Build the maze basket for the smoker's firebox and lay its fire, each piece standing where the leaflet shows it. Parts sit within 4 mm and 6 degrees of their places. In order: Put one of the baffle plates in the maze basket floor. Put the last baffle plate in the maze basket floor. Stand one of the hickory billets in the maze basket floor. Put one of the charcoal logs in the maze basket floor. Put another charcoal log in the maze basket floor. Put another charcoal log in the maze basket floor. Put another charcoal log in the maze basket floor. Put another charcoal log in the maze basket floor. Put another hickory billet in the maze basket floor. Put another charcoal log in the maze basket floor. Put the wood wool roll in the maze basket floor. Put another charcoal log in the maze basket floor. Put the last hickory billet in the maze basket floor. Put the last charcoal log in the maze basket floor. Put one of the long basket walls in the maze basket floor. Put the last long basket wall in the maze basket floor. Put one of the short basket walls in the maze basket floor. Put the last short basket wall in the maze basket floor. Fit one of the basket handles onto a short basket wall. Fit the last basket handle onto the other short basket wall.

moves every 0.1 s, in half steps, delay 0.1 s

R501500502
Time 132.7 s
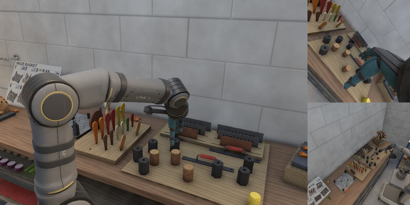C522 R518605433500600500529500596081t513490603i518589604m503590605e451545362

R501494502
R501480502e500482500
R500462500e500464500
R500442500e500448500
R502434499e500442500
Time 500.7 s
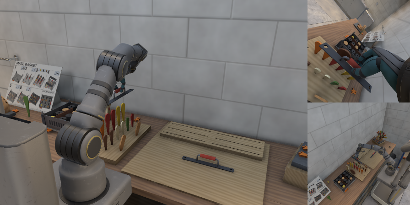C522 R453602539501600504411499545010t513527604i518549605m503550605e457550454

B500575499
B500577499
B500578500
B500578500
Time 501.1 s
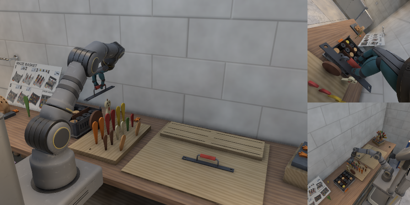C522 R429602550501600504411499545010t513527604i518549605m503550605e437550463

B500576500
B500573499
B500570499
Rt500511497m501496498 B500566499
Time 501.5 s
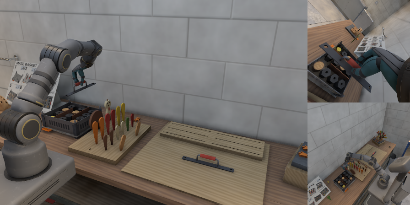C522 R398602565501600504411500545010t513527604i518549605m503550605e403550479

B500561500
B500555500
B500548500
B500541500
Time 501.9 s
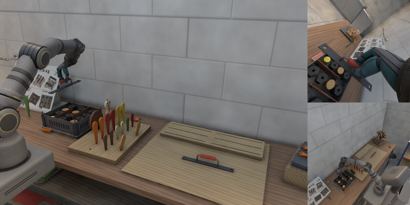C522 R379602574501600504411500545010t513527604i518549605m504550605e387550487

B500533500
B500524500
B500515500
hold
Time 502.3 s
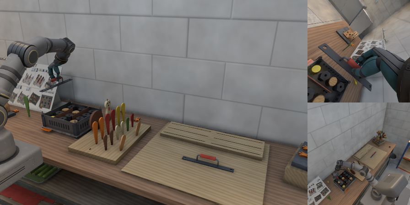C522 R366602580501600504411500545010t513527604i518549605m504550605e373550493

hold
hold
hold
hold
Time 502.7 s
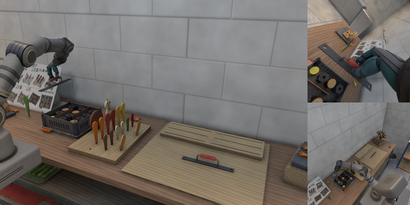C522 R365602580501600504411499545010t513527604i518549605m504550605e373550493

R486512504
R475532506t502511496i499493498
R474566507497498499500
R482594505
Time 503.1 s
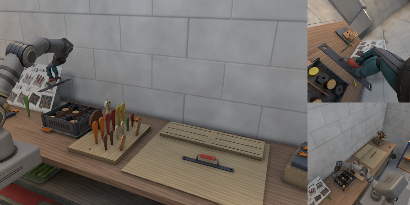C522 R363604581501600504411499545010t513527604i518549605m504550605e372551494

R492610503496498500500
R497612499
R502598499497498499500
R502582499
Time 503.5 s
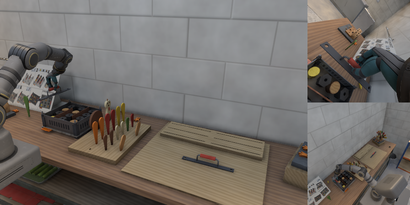C522 R361620582501600501410500544009t514528604i518549605m504550605e374555497

R502552499
hold
R502510499
hold
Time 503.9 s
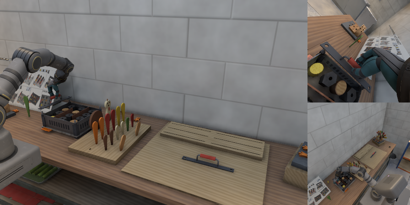C522 R362629582502600501410501544009t514528604i518549605m504550605e374558499

hold
hold
R502504499500498500500
R502512499499496498500
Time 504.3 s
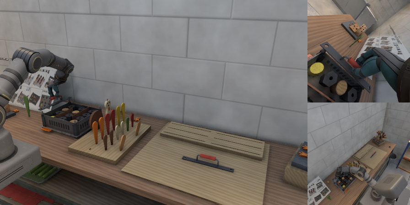C522 R362629582502600501410501544009t514528604i518549605m504550605e374558499

R502518499
R502520499
R501514497500498500500
hold
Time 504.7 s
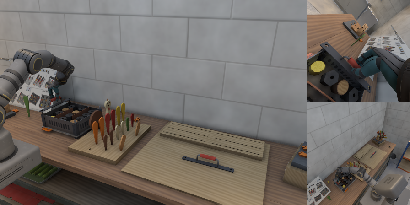C522 R362632582502600501409502542009t514528604i518549605m504550605e375559500

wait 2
R500498500
Rt500510497
R500500500
R500506500
R503514501502500499500
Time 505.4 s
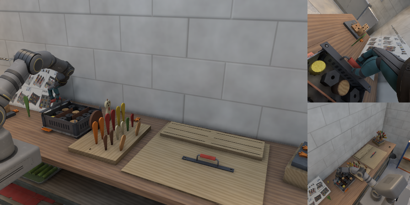C522 R362633582502600501409502542009t513528604i518549605m504550605e375559500

R503518501
R503516501t500508498i499494498m500497499
R500510500t500503499i500498499m500499499
Rt500499500i500501500m500501500
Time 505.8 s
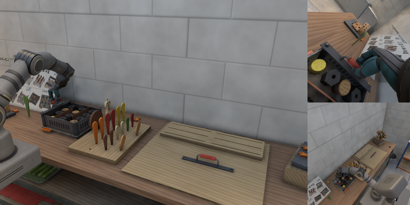C522 R362636582503600501409502542010t513527604i518549605m504550605e375560501

Rt500499500i500502500m500502500
Rt500498500i500502500m500502500
Rt500498500i500503500m500503500
Rt500496500i500504500m500504500
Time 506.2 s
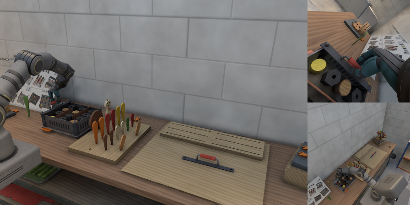C522 R362636582503600501409502542014t513525604i518551605m504551604e375560501

hold
Rt500498500i500505500m500503500
Rm500502501
Rm500502501
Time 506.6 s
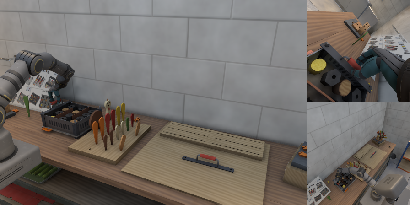C522 R362636582503600501409502542021t513522604i518556605m504555605e375560501

hold
hold
R502476499
R502452499501502502500t500497500i500502500m500503500
R503416498501510502500i500503500
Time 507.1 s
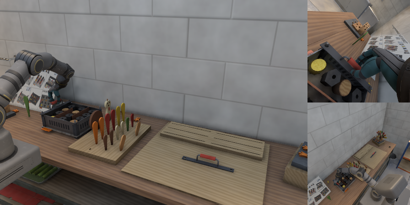C522 R362635582503600501409502542023t513522604i518557605m504557605e375560500

R512394492501518502500
R540394477500530500500
R573410458500536500500
R606440439498542501500
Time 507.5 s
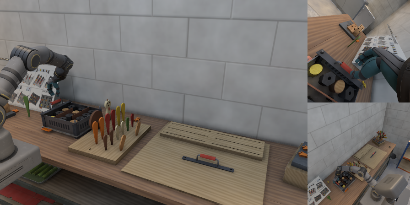C522 R364621580502600502414501550028t513519604i518560605m504560605e374551493

R625466428499544503500
R635486421499544503500
R636496420501544502500
R636500420500544500500
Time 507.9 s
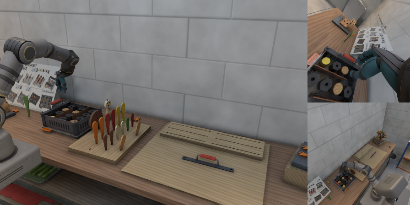C522 R380615571502600501425501566028t513519604i518560605m504560605e376545485

R638500419498544501500
R639500421498544501500
R639500421498544501500
R639500421498544501500
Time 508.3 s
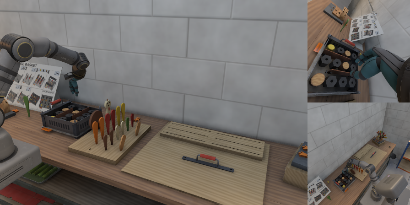C522 R403615558501600501445500583028t513519604i518560605m504560605e380541475

R636500420500544500500
R636500420500546500500
R638500419500546500500
R636500420500546500500
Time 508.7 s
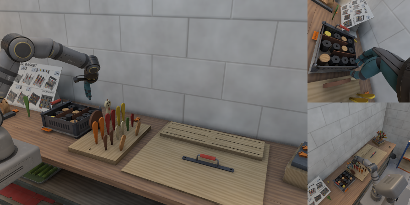C522 R423615546501600501466500594028t513519604i518560605m504560605e383540471

R638500419498544501500e531514490
R638500419500544500500
R637500422500544500500
R637500422500544500500
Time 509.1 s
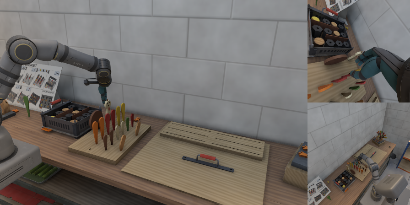C522 R444615534500600500489500599029t513519604i518560605m504560605e388543469

R638500419500544500500
R636500420500544500500
R635500421500544500500
R630502424500546500500
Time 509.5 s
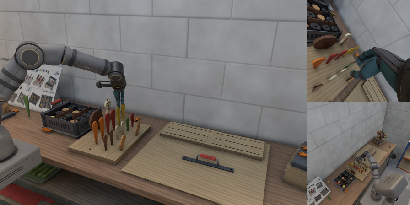C522 R465615522500600500512500599029t513519604i518560605m504560605e396548467

R621502430500544500500
R603502439500542500500
R583500452500536500500
R555500467500526500500
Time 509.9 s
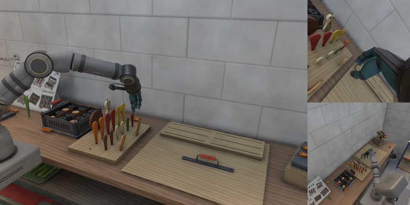C522 R483615511499600500534500594029t513519604i518560605m504560605e403556466

hold
hold
hold
hold
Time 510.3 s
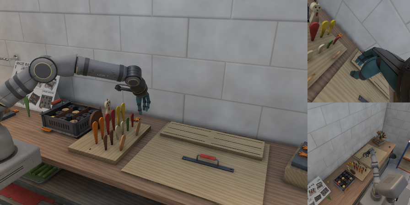C522 R488615508499600500542500591029t513519604i518560605m504560605e405558466

hold
B500498500
B500489500
B500477500
B500464501
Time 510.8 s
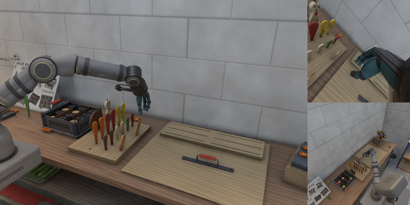C522 R490615507500600500542500591029t513519604i518560605m504560605e408557464

B500453501
B500444501
B500437501
B500432502
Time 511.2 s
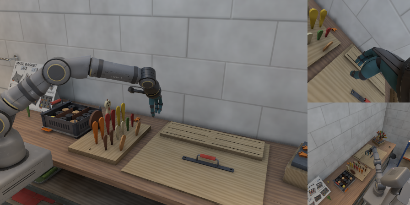C522 R507615499499600500542500591029t513519604i518560605m504560605e427557455

B500429502
B500429501
B500431501
B500436501
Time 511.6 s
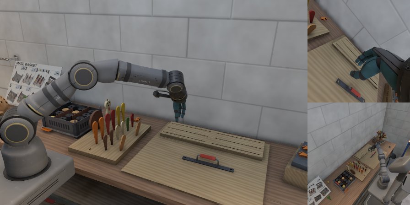C522 R533615488499600500542500591029t513519604i518560605m504560605e453557444

B499443501
B499453501
B500464501
B500476501
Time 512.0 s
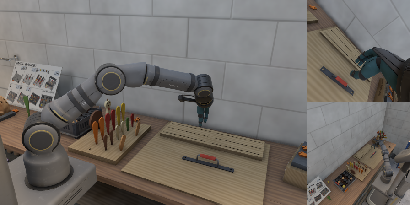C522 R552616478499600500541500591029t513519604i518560605m504560605e470557435

B500488500
hold
hold
hold
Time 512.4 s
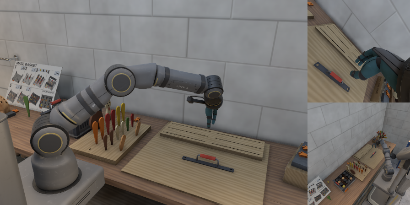C522 R556615477499600500541500591029t513519604i518560605m504560605e473557434

hold
hold
hold
R504522495
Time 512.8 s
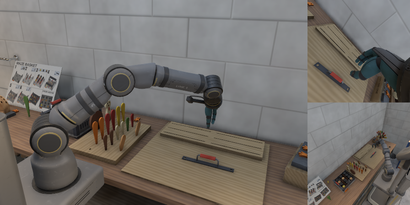C522 R556615477499600500541500591029t513519604i518560605m504560605e473557434

R507546488499502498500
R507580488
R505602492
R502614496
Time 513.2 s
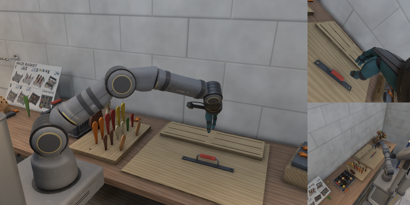C522 R557625476500600500542500591029t513519604i518560605m504560605e475560434

R500614500
R500600500
R500584500
R500556500
